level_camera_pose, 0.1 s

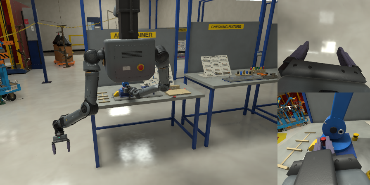R -168 583 1944, -51 9 86, 86 -4 51, 16. L -599 861 1225, 15 91 -40, -98 8 -18, 94. Base. Camera 1456, 0 31 95, 100 2 0
R458646736449509586586496551016 L350715556515591460402508482094 B500500500

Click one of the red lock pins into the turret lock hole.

R458646736449509586586496551034
